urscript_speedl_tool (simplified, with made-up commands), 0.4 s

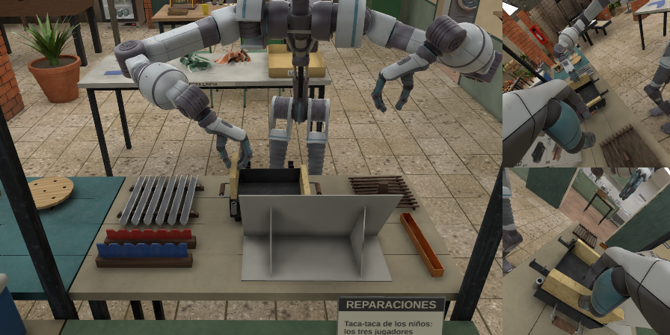R -72 725 1226, 3 99 -11, 100 -3 -3, 14, tips 22 41 153, 30 74 155, 6 75 154. L 432 536 1256, -1 100 0, 100 1 -3, 30, tips 21 -33 153, 30 -83 155, 6 -83 155. Base. Camera 892, -1 52 86, 100 2 0

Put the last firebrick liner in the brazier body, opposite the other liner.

right: speedl(in_tool([0.005, -0.001, 0.020, 0.00, 0.00, 0.03]), a=5)
right: rq_move(255)
right: set_thumb([0.000, 0.000, 0.000])
right: set_index([0.000, 0.000, 0.000])
right: set_middle([0.000, 0.000, 0.000])
left: speedl(in_tool([0.000, 0.000, 0.000, 0.00, 0.00, 0.00]), a=5)
left: rq_move(191)
left: set_thumb([0.000, 0.000, 0.000])
left: set_index([0.000, 0.000, 0.000])
left: set_middle([0.000, 0.000, 0.000])
set_base([0.000, 0.000, 0.000])
